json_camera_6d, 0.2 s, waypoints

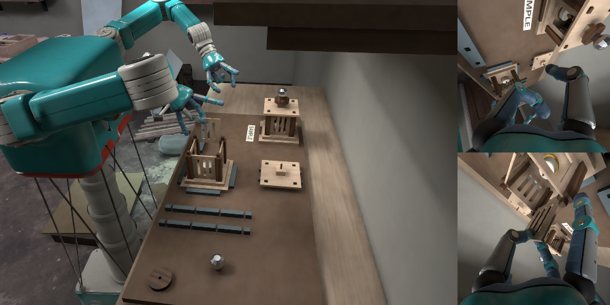R -79 -101 926, 69 63 36, 14 -60 79, 0, tips 0 -6 123, 78 0 121, 0 6 123, -84 0 118. L -11 -237 1090, 45 89 -1, 77 -38 51, 54, tips 0 33 124, -17 0 79, 0 -33 124, -94 0 111. Camera 671, -1 -81 -59
{"right": {"position": [-0.079, -0.101, 0.926], "rotation": [-0.709, 0.498, 0.500, 0.135, -0.600, 0.789], "gripper": 0.000, "thumb": [0.000, -0.006, 0.123], "index": [0.078, 0.000, 0.121], "middle": [0.000, 0.006, 0.123], "ring": [-0.084, 0.000, 0.118]}, "left": {"position": [-0.011, -0.237, 1.090], "rotation": [-0.453, 0.235, 0.860, 0.770, -0.383, 0.510], "gripper": 0.054, "thumb": [0.000, 0.033, 0.124], "index": [-0.017, 0.000, 0.079], "middle": [0.000, -0.033, 0.124], "ring": [-0.094, 0.000, 0.111]}}

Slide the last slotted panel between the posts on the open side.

{"right": {"position": [-0.078, -0.049, 0.964], "rotation": [-0.711, 0.504, 0.491, 0.120, -0.600, 0.791], "gripper": 0.000, "thumb": [0.000, 0.005, 0.116], "index": [0.078, 0.000, 0.121], "middle": [0.000, -0.009, 0.113], "ring": [-0.084, 0.000, 0.118]}, "left": {"position": [-0.011, -0.235, 1.089], "rotation": [-0.450, 0.236, 0.861, 0.772, -0.382, 0.508], "gripper": 0.053, "thumb": [0.000, 0.033, 0.124], "index": [-0.017, 0.000, 0.079], "middle": [0.000, -0.034, 0.124], "ring": [-0.097, 0.000, 0.108]}}
